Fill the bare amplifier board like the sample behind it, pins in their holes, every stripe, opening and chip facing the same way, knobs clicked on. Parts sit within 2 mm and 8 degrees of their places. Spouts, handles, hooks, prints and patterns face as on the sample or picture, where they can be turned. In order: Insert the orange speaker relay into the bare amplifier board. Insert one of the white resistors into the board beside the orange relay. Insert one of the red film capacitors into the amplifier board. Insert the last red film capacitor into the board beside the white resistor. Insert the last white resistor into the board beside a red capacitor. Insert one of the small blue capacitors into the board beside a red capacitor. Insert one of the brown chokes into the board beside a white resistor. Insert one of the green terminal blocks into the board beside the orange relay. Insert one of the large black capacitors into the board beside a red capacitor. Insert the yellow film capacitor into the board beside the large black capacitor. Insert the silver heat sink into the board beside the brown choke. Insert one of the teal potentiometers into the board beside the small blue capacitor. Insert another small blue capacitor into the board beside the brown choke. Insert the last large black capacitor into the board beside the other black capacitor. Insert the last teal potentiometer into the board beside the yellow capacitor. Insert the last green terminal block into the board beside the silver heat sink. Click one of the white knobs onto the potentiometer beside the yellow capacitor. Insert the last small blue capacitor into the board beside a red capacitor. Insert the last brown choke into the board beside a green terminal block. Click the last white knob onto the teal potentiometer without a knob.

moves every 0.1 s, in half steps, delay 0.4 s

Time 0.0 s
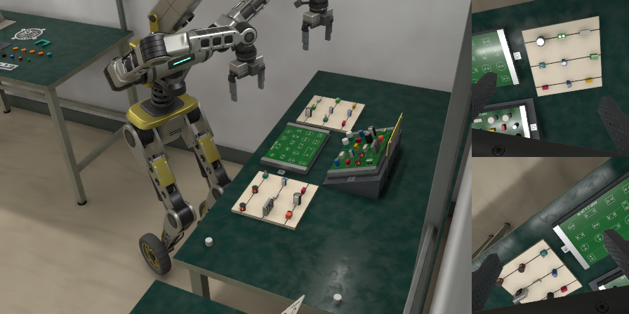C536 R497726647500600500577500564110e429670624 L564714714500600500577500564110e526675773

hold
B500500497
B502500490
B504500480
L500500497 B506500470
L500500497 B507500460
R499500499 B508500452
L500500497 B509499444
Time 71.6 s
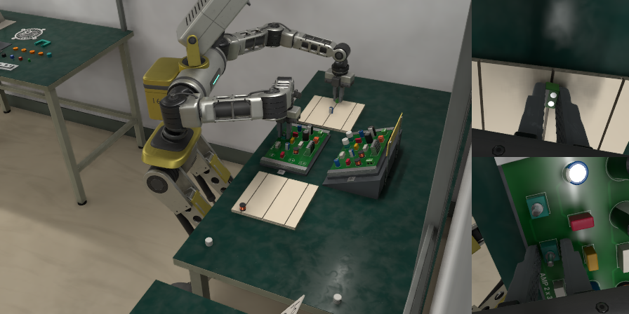C536 R530785667500600500590500456023e516710599 L591787734500600500585500447013e525722760

R493468432500500500513 L469452431501470501500e503482497
R487484401 L461474416501464501500e510488490
R480496382 L458492408499460501500e517494483
R475502376 L458500408499458501500e515504481
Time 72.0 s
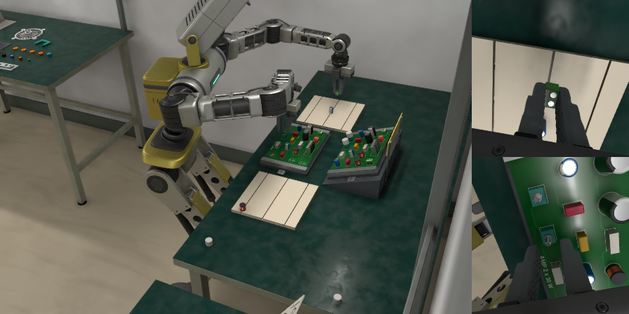C536 R529776665500600500590500456023e515705597 L589775730500600500588499452013e524719761

R470500375 L458500408500458500500e521508473
R466500376 L458502408500458500500e523502470
R462502378 L458502408500458500500
R458502379e406500402 L458500408499458501500
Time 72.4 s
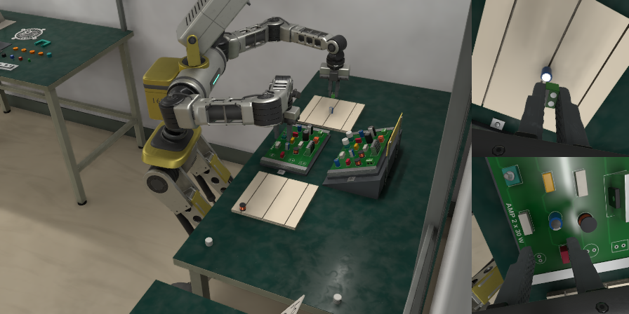C536 R526773643500600500590500456036e510701578 L581770712500600500598500478013e526716760

R454498381 L458498408499458501500
R449500385 L457500409500458500500
R445500387 L458500408500458500500
R441500388 L458500408497458500500
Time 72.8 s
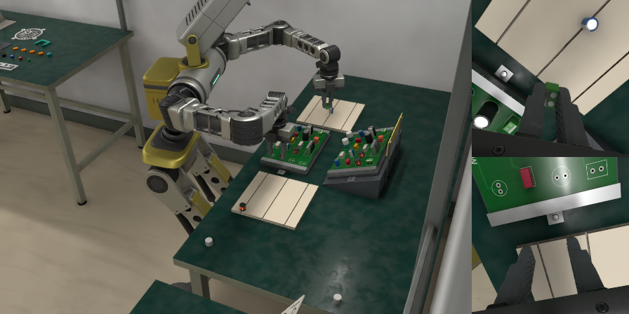C536 R519773616500600500590500456036e496700554 L572770692500600501600500509013e531717753

R438500391 L460500409497458500500
R433502394 L460500409500458500500
R428502395 L458500408500458500500e519500422
R424500397 L458500408500458500500e515496420
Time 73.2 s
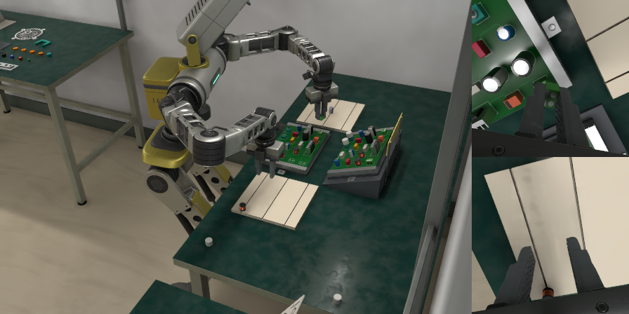C536 R509773594500600500590500456036e470702535 L564770674500600501594500535013e538718741

R420502399 L458502408500458500500
R416506400e357554548 L458506408500460500500
R413518403e375550561 L460518415499462499500
R412534407e391542567 L466532426497466500500
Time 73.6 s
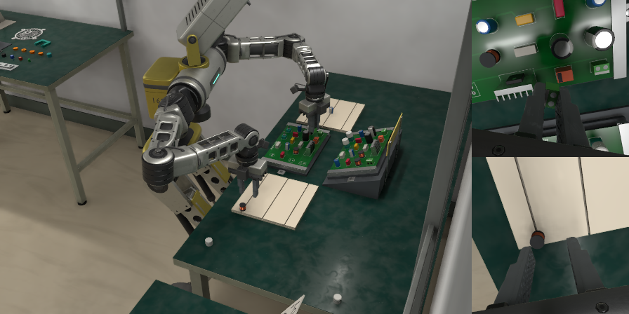C536 R493773569500600500590500456036e436710529 L554770652500600500576500565013e543719725

R420546421e416526561 L476544444497474500500
R438552441e446512545 L485552466500484500500
R461544463e469504526 L494542486500492500500
R483524483 L498522496
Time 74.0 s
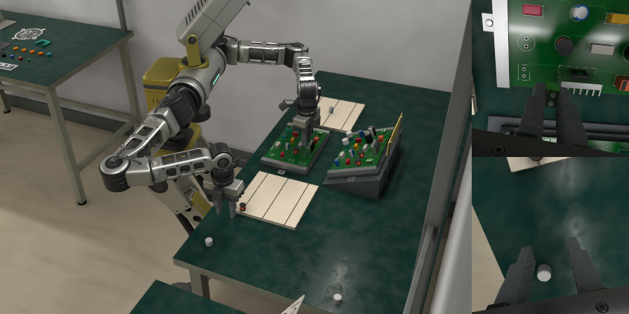C536 R474776548501600501590500456036e405722539 L545773632500600500554500584013e544720706

hold
hold
hold
R501506501 L500504503
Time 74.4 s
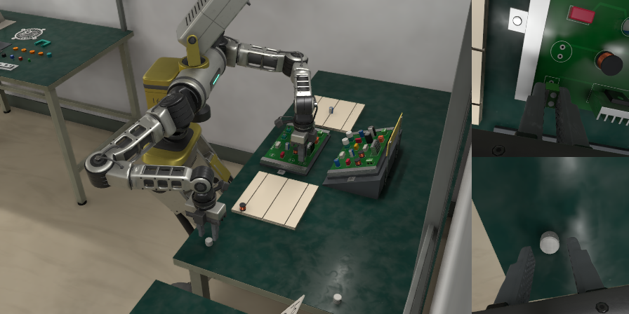C536 R463785537500600500590500456036e392726549 L543782626500600500544500590013e542726698

R501512501 L499506501
R501522501 L500508500
R500528503 L500510500
R499522501 L500510500
R500510500 L500506500
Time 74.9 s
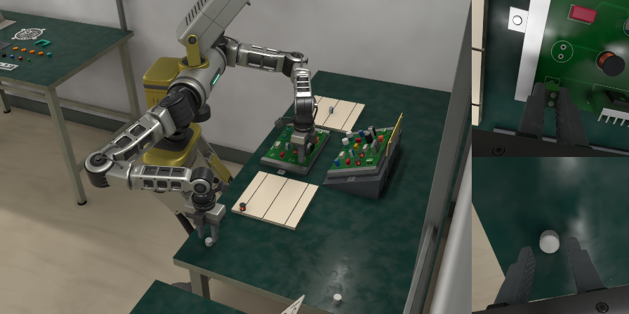C536 R463786537500600500590500456036e392726549 L543782626500600500544500590013e542726698

L500502500
hold
R500500500
hold
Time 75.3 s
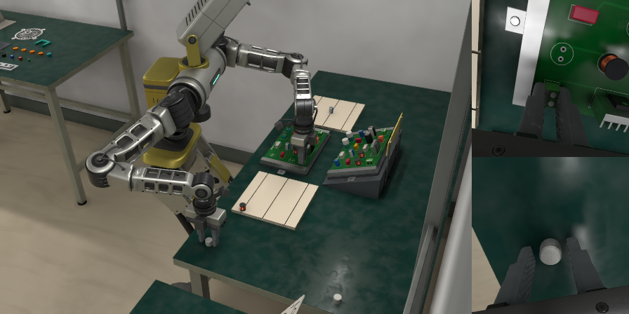C536 R463790537500600500590500456036e392725548 L542784626500600500544500590013e542727698

R500500500500500500464 L500500500500500500510
L500500500500500500508
hold
hold
R500498500
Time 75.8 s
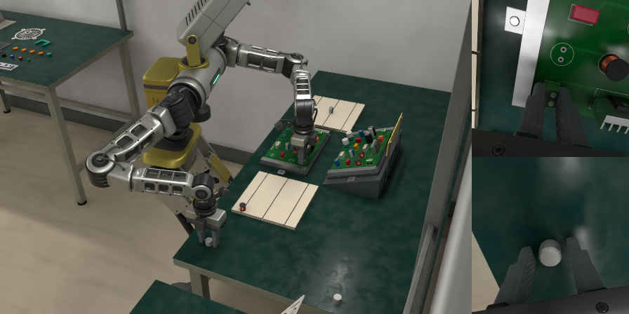C536 R463791537500600500590500456033e393725548 L542785626500600500544500590013e542727698

R500490500 L500494500
R501478501e497504503 L500484500
R506454506e501508501 L500468500
R514434514 L502456504
R539430535 L506454514
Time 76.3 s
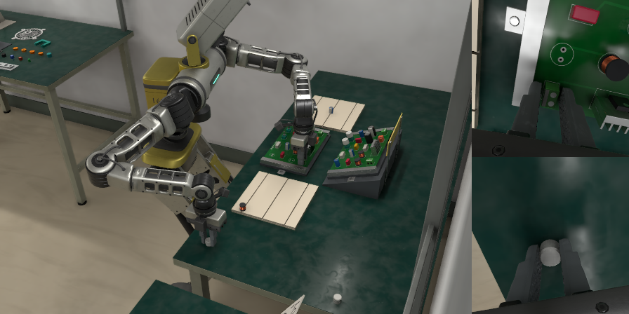C536 R463791537500600500590500456020e393725548 L542785626500600500544500590021e542727698

R564440558 L512460528500500500510
R579462576 L522478546
R587484589 L528492563
R588496596 L531498571
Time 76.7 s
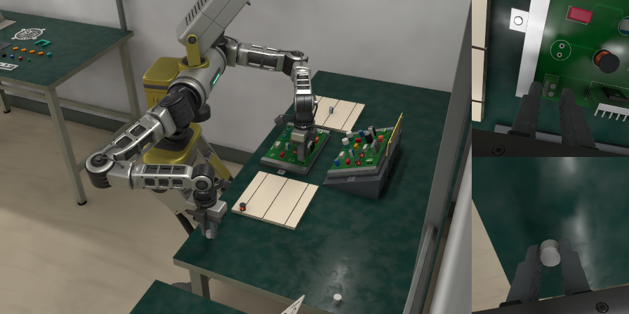C536 R464784538500600500590500455020e393726548 L542780626500600500544500590021e542724699

R586500599 L534500574
R579502600 L534500574e496492571
R574500602e657448492 L533500576
R573500603e656446511 L533500576
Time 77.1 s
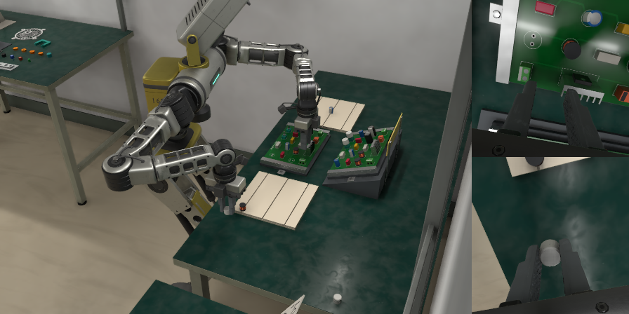C536 R480773554500600499590500456020e411719535 L547773636500600500544500590031e544722708

R570500606 L533502576
R565502609 L531500574
R560500610 L531498574
R555500613 L531500574
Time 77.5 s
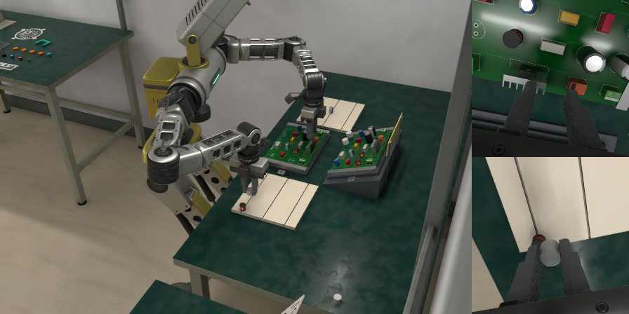C536 R496773573499600499590500456020e444708529 L553773650500600499544500590031e543721724

R552500616e614486581 L534502574
R548500618 L534500574
R544500619 L533500576
R539500621 L531500574
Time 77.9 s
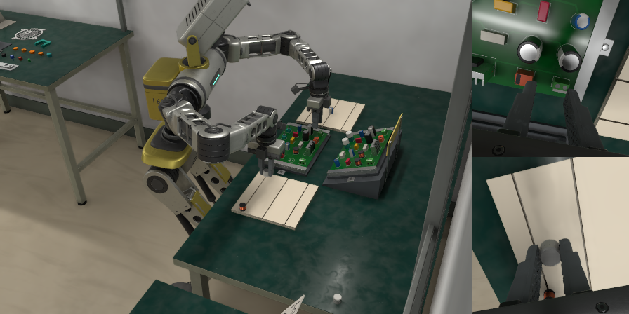C536 R511773599499600499590500456020e477701539 L561773668500600500544500590031e539721737

R535500625 L533500573
R531502627 L533504573e477488536
R527504625 L534508574e478490532
R521506614 L533516573
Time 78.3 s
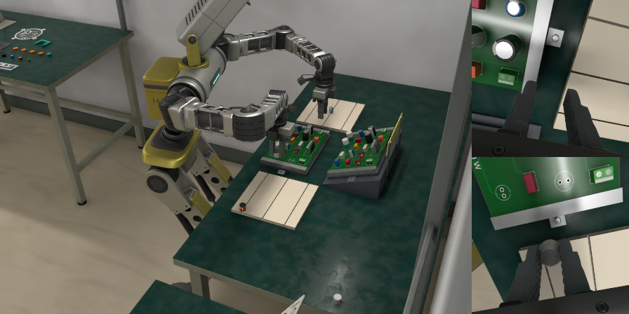C536 R521773625499600499590500456020e500699559 L568773685500600500545500590031e534720748

R515510597 L530524567
R510514562 L522530555
R506514531 L516532538
R504510510 L509520520
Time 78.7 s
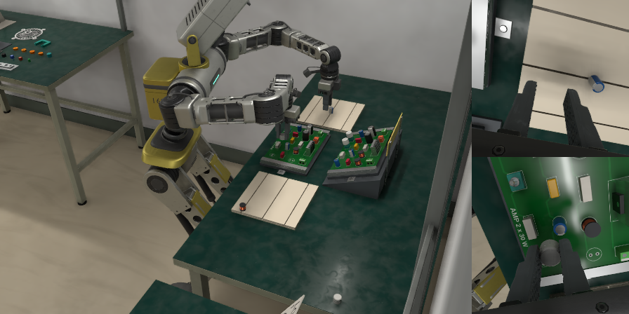C536 R527773652499600499590500456020e512701584 L575774701500600500544501590031e528718756

L503508506
hold
hold
hold
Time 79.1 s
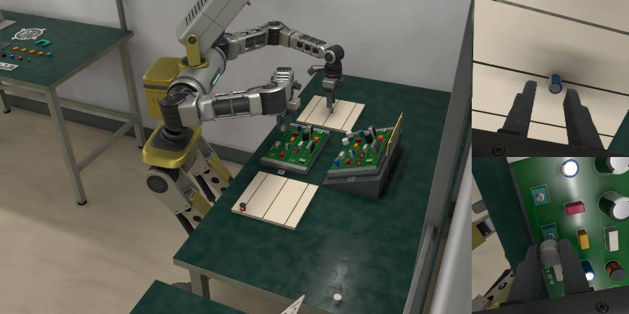C536 R529776667500600500590500456020e515704598 L580780713500600499544501590031e525720760

R500500500
hold
R501502501 L501506499500506500500
R501506501 L501514499500510500500
R501510501 L500526500500512500500
R500510500 L500532500500510500500
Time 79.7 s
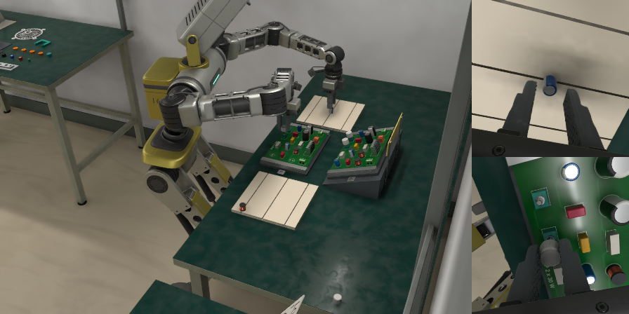C536 R530776667500600500590500456020e515705598 L581781714500600500544500590031e525721760

R500510500 L500526500
R500510500 L500512500
R500512500
hold
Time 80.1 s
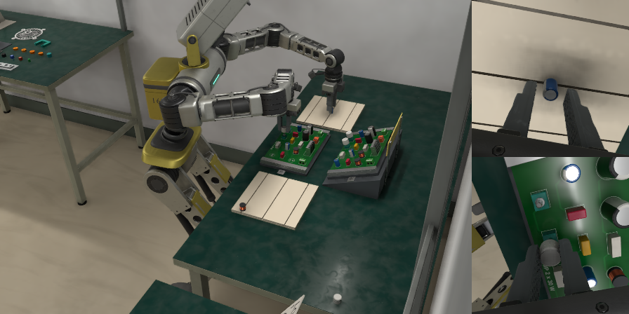C536 R530778667500600500590500456020e515705599 L581785713500600500551500586031e525722759

hold
R499504499
R497500497
L500500500
R500498500
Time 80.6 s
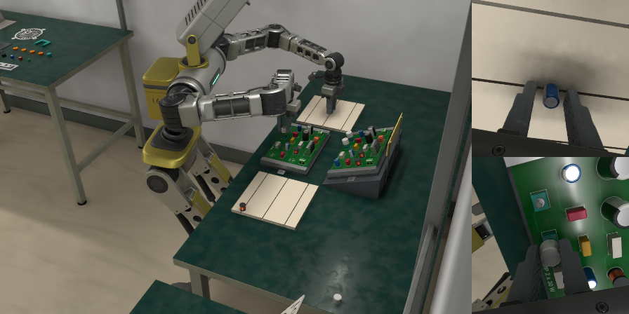C536 R530778667500600500590500456020e515706599 L581787713500600500552500586031e525723759

R500506500
R500512500
hold
hold
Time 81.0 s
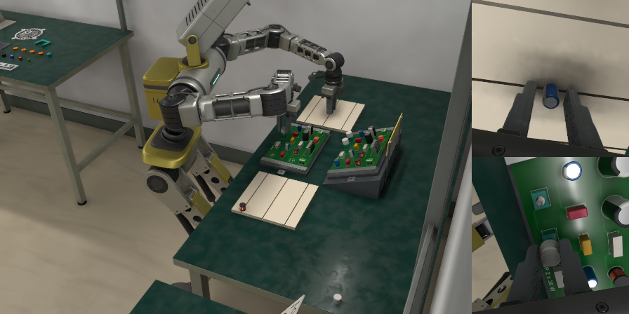C536 R529778667500600500590500456020e515706598 L581787713500600500552500586031e525723759

hold
R501504501
R501510501
R500514500
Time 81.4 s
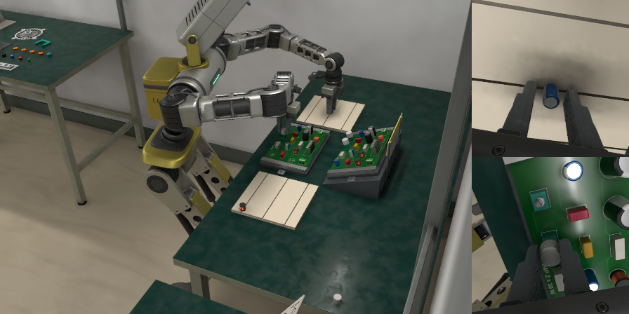C536 R529779667500600500590500456020e515706599 L581787713500600500552500586031e525723759

R500516500
R500520500
R500526500e500506503
R500528500
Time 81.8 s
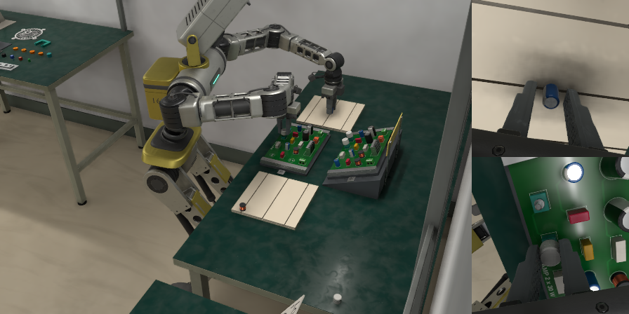C536 R530780667500600500590500456020e515707599 L581787713500600500552500586031e525723759

R500528500
hold
hold
hold
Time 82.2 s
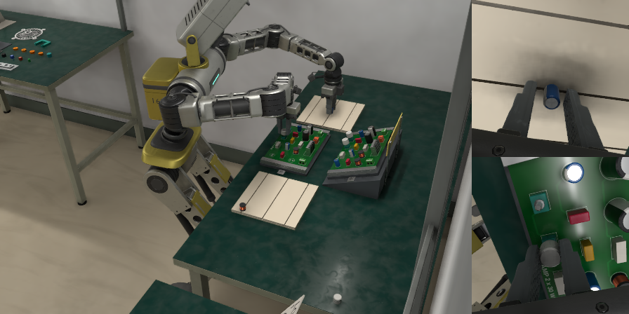C536 R530781667500600500590500456021e515707599 L580787713500600500552500586031e525723759

R500514500
R500508500
R500502500
R500496500
R500494500
hold
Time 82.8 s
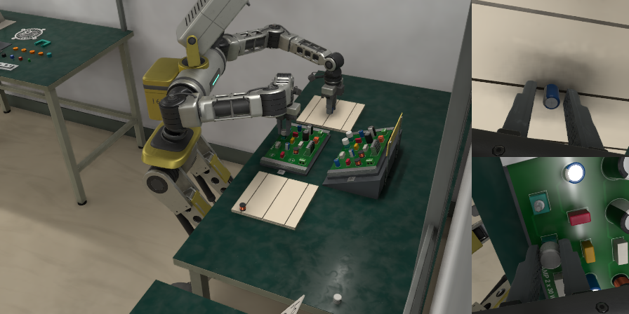C536 R530781667500600500590500456020e515707599 L581787713500600500552500586031e525723759

hold
hold
R500502500
R500504500
